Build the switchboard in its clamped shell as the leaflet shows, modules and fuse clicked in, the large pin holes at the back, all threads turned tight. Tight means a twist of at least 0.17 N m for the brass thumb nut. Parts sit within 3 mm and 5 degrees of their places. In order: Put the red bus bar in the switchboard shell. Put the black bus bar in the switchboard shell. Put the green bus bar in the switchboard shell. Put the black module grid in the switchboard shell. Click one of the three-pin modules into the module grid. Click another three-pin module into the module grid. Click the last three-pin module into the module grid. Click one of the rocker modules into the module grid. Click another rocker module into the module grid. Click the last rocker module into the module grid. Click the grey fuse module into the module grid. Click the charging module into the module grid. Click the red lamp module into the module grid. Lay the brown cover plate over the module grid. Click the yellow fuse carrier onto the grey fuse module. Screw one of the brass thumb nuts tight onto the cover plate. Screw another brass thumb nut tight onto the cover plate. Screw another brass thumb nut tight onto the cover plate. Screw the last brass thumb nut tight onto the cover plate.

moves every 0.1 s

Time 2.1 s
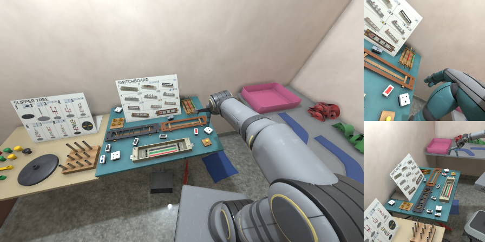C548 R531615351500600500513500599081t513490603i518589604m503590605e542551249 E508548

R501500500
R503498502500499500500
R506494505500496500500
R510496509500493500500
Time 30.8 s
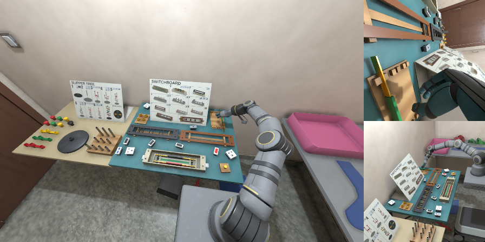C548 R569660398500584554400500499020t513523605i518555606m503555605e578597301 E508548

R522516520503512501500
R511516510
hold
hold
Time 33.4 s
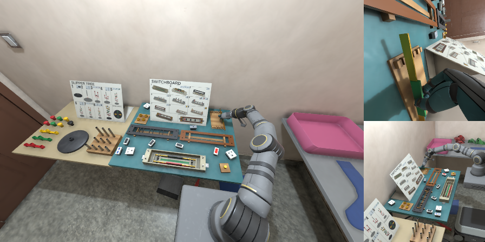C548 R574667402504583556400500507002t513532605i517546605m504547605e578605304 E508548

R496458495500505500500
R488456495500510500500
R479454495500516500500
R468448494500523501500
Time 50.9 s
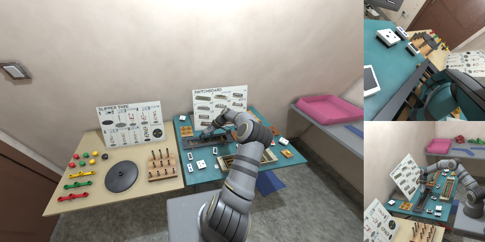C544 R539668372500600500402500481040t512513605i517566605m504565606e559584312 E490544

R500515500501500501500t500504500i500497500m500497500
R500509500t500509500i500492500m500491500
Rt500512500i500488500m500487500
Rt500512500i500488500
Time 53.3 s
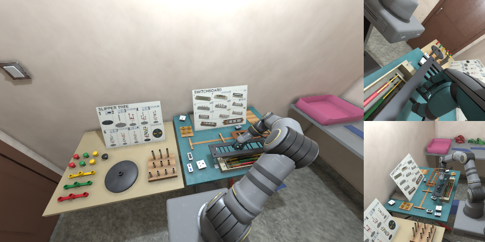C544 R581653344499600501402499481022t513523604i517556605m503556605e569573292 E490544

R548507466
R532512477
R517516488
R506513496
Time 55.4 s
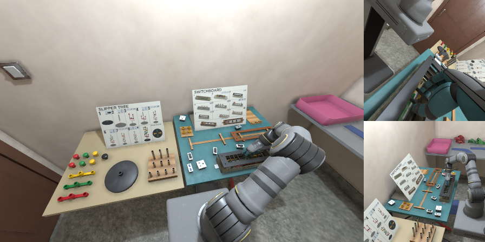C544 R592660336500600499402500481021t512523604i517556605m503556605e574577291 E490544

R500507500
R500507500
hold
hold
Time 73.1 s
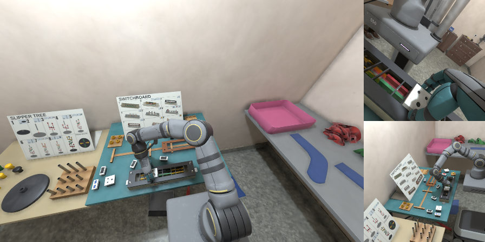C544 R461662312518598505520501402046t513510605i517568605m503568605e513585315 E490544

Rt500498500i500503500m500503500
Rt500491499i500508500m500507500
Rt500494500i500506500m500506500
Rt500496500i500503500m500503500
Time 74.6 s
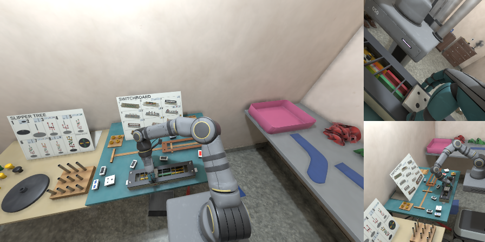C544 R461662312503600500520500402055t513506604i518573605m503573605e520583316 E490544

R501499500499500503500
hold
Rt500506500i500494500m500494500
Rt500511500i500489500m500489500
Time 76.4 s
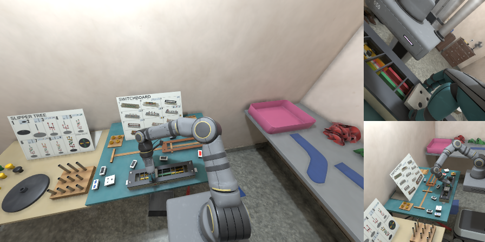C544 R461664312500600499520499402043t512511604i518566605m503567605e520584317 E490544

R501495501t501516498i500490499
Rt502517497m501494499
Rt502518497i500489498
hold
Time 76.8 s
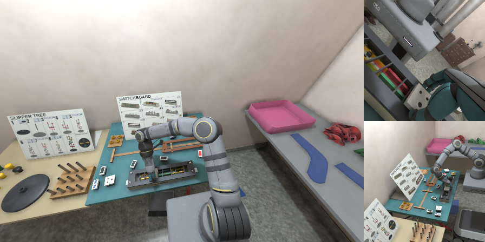C544 R462663312500600500520499402042t513512604i518566605m503567605e521583317 E490544

Rt501520497i499487498m500493499
R500499500
Rt502522496i499486498m500492499
Rt502523495i500485497m500492498
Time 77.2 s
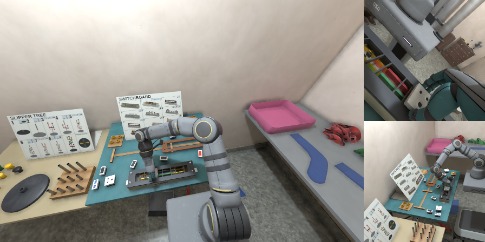C544 R461663312500600500520500402042t513512604i517566605m503566605e521583317 E490544

hold
Rt502525495i500483497m500491498
Rt502526494
Rt502527493i499483496
Rt502529492i499482496m501490497
hold
Rt502530492i499480496
R500498500t503531491i499480495m500489497
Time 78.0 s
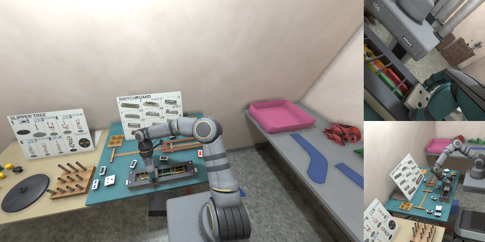C544 R461663312500600500520500402041t512512604i518566605m504566605e521583317 E490544

R500494500
R500490500t503533490i500478495m500488497
R501488500
R501488500t503535489i499477494
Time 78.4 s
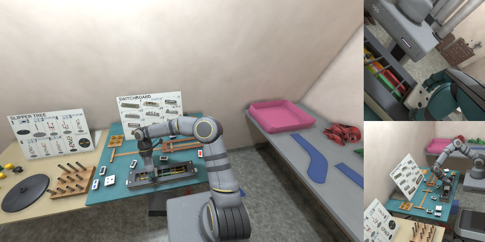C544 R461660312500600500520500402041t512512604i518566605m503566605e521582316 E490544

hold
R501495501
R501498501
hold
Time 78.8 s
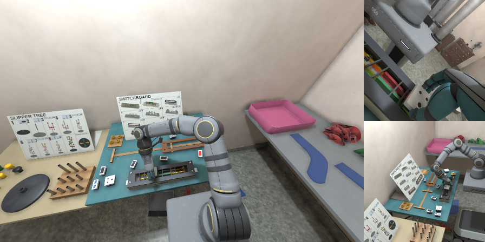C544 R461658312500600500520500402041t512513605i517566605m503566605e522581315 E490544

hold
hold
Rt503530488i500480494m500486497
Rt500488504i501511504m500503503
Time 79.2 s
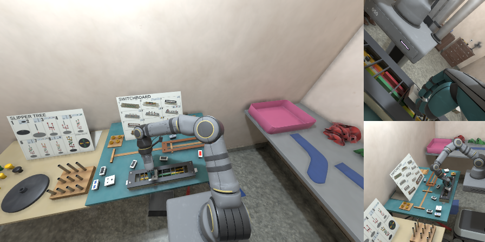C544 R461658313500600500520500402007t513532601i516548601m504554602e522581315 E490544

Rt500484504i501514504m500505503
Rt500478504i502521504m500511503
Rt500476500i501516501m500513500
Rt500483499i500513500m500514500
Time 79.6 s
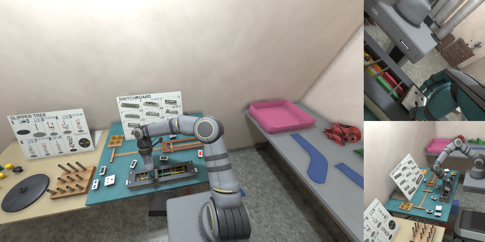C544 R461658312500600500520500402041t513511605i518566606m503563605e522581315 E490544

Rt500493500i500507500
Rt499500500i500503500m500506500
Rt500503500
Rt500502500
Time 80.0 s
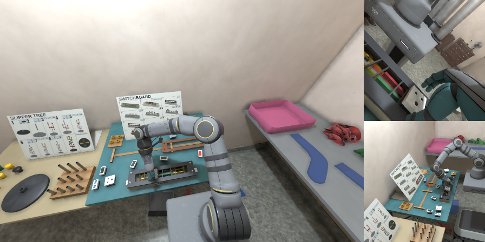C544 R461658312500600500520500402056t513505605i518573606m503573605e522581315 E490544

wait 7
R501501498505500501500
R501503496510501502500
R501505495515501503500
R501506495515501503500
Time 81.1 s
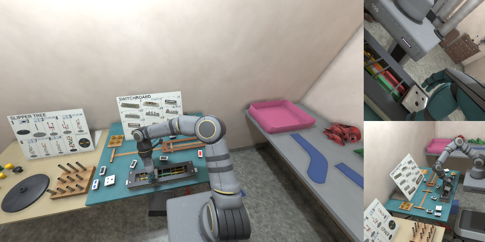C544 R461659311499600509519509402056t513505605i518573606m503573605e522578313 E490544

R501507496512501503500
R500508497508501502500
R501506498
hold
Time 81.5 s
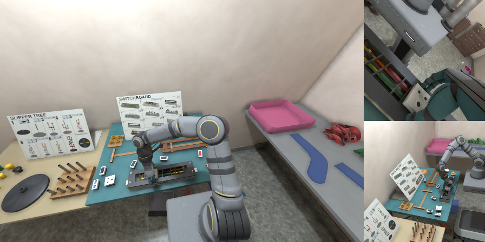C544 R461662311496598520518521404056t513505605i518573606m503573605e523574310 E490544

hold
Rt500502500i500499500m500497500
Rt500508500i500493500m500492500
Rt500511500i500489500m500488500
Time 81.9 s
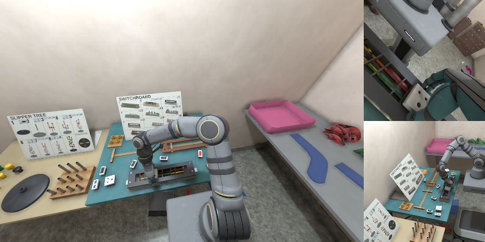C544 R461662311496598521518521404048t513509605i518569606m503569605e523574310 E490544

R500500501t500511500i500489500m500489500
Rt500498500i500498500m500501500
Rt501512499i500493499m500497499
Rt502527494i499485496m500493497
Rt503537489i499478494m500488497
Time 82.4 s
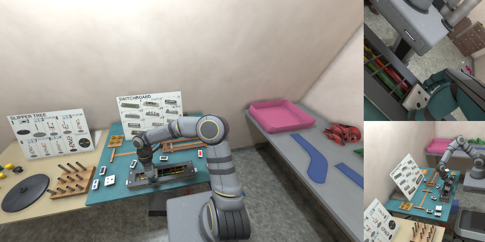C544 R461662311496598521518521404042t513511605i518565605m503566605e523575310 E490544

hold
Rt503536488i499476493m500486496
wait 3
R501500501496500499500
R500500503492500498500
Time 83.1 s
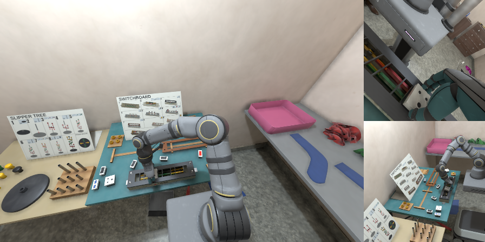C544 R461662311496598520518520404041t513512605i517565605m503566605e523575311 E490544

R500501504488500498500
R500501505487500497500
R500502504487500497500
R500502504489500498500
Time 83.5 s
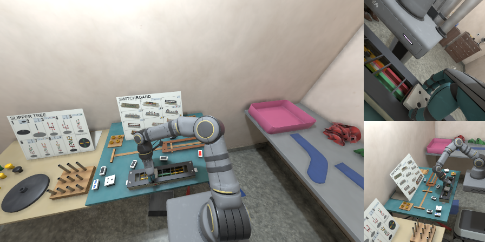C544 R461663312500600505519505402041t513512605i517565605m503565605e521581315 E490544

R500505502492500499500
R501508501
R500510501
R501512500
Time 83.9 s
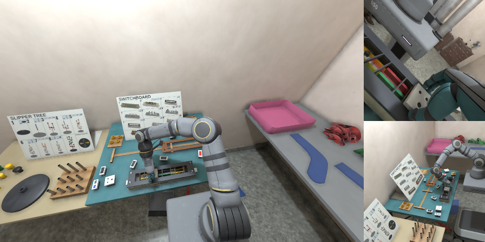C544 R461664312501600498519498402041t513511604i517564605m503565604e520585317 E490544

R500512501
R500511501
R500507501
R500502501
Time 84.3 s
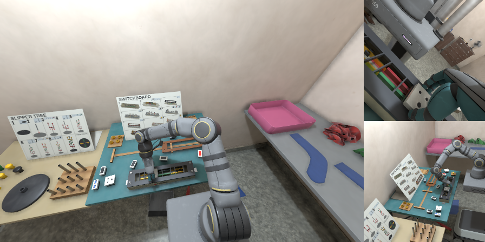C544 R461664312501600499519499402041t513511604i517564605m503564604e520584317 E490544

R500499501
R500496501
hold
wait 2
Rt501519497i500488498m501493499
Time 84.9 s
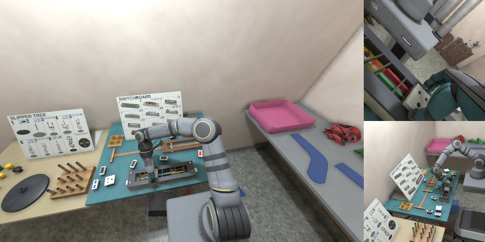C544 R461664312501600498519498402041t513511604i517565605m503565605e520584317 E490544

Rt501500500i500499500m500499500
Rt500499500i500501500m500501500
Rt500499500i500501500m500501500
Rt500499500i500502500m500502500
Rt500498500i500502500m500502500
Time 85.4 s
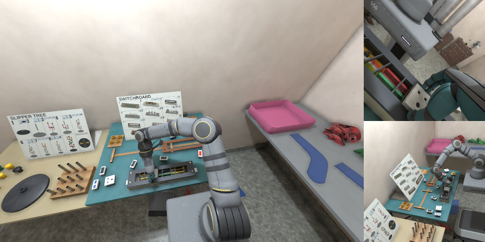C544 R461663312501600498519498402047t514509604i517568605m503568605e520584317 E490544

R501499500t499493500i500507500m500508500
Rt499496500m500507500
Rt499498500i500504500m500504500
Rt500501500i501500500m501500500
hold
Rt500501500
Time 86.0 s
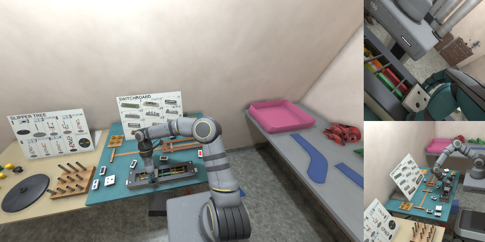C544 R461663312501600499519498402055t513505604i518573605m504573605e521584317 E490544

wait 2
R500493500500501500500
R498481500500503500500
R489474499500509500500t500499500i500501500m500501500
R477475496500518500500
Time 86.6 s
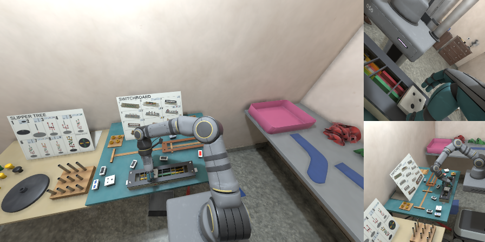C544 R460658312501600499515499401055t513505604i518573605m504573605e521582316 E490544

R462481493500529500500
R450487491500539500500i500501500
R442491490500545500500
R437492490500549501500
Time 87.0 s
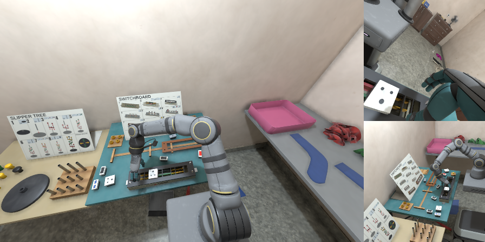C544 R445653309501600499475499403057t513505604i518574605m504574605e518580313 E490544

R435492489500551501500
R434492489500551501500
R435493489500551501500
R435495490501550501500
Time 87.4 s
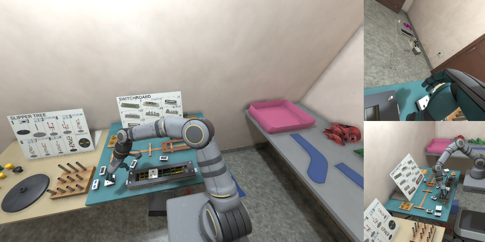C544 R422651305501600499425500433057t513505604i518574605m504574605e511576308 E490544

R443506495501542501500
R454525503501529502500
R470538508501517502500
R483540509501508501500
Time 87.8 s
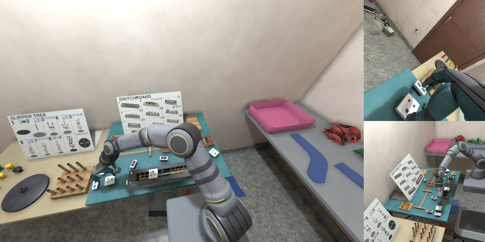C544 R406657304500600499405500467057t513505604i518574605m504574605e499578302 E490544

R493530506
hold
hold
hold
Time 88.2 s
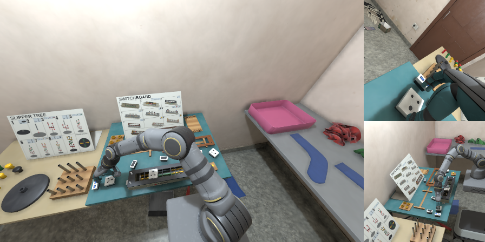C544 R403665306500600499405500470057t513505604i518574605m504574605e496582303 E490544

hold
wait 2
R501507500t500501500
R501514500501500500500i500499500m500499500
R501518501
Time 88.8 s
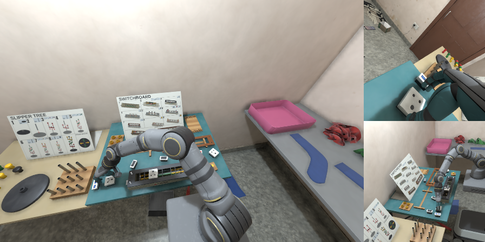C544 R403667306500600500405500470057t513505604i518574605m504574605e496583304 E490544

R501515501t500503500i500498500m500497500
R501509501t500508500i500492500m500492500
Rt500512500i500488500m500488500
R501501500t500512500i500488500m500488500
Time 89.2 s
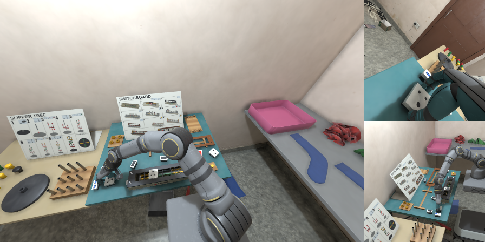C544 R404671306500600500405500470045t513511605i518567606m504567605e495585304 E490544

Rt500506500i500498500m500499500
Rt501520496i499491498m500497498
Rt503533491i499483496m500492497
Rt503535489i499480495m500490497
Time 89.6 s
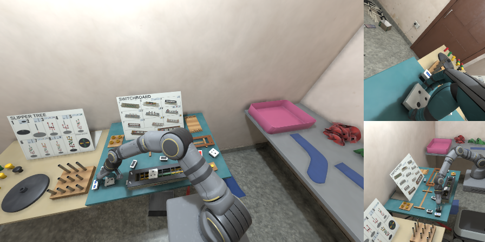C544 R404671306500600501405500470042t513513604i518567605m504567605e495585304 E490544

R501497500t503535489i499476494m500486497
R501487500
R501475501m500485496
R503464501500499500500t503535488
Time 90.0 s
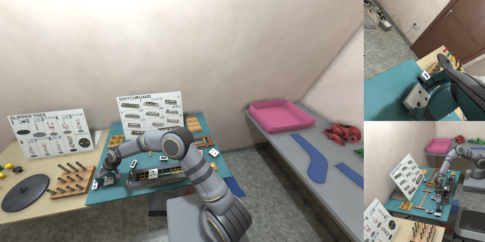C544 R404668306500600500405500470041t513513605i517566605m503566605e496583304 E490544

R507460502500496500500
R515459502500491500500
R525460504499485500500
R538460506499477500500
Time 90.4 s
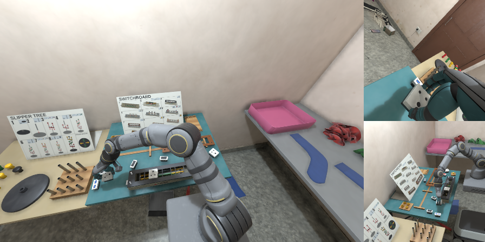C544 R408654307500600501408500462041t513513605i517566605m503566605e502577303 E490544

R550463507499469500500
R562474508500463500500
R571487509500460500500
R575499509499459499500
